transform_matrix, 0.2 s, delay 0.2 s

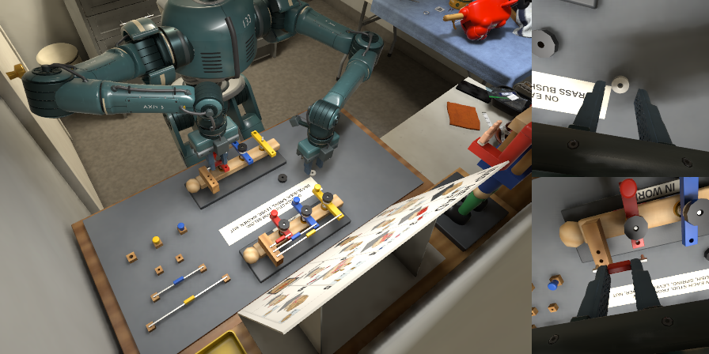R 374 -199 1002, 0 1 -100, 1 100 1, 25. L 476 57 907, 0 1 -100, 1 100 1, 35. Base. Camera 895 -431 1699, -48 36 -80, 58 82 2
right matrix: -1.000 0.013 0.002 0.374 0.013 1.000 0.005 -0.199 -0.001 0.005 -1.000 1.002; gripper: 0.025
left matrix: -1.000 0.012 0.003 0.476 0.012 1.000 0.009 0.057 -0.003 0.009 -1.000 0.907; gripper: 0.035
base: 0.000 0.000 0.000

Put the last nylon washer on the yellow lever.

right matrix: -1.000 0.005 0.001 0.371 0.005 1.000 0.005 -0.200 -0.001 0.005 -1.000 0.996; gripper: 0.000
left matrix: -1.000 0.010 0.003 0.476 0.011 1.000 0.009 0.056 -0.002 0.009 -1.000 0.898
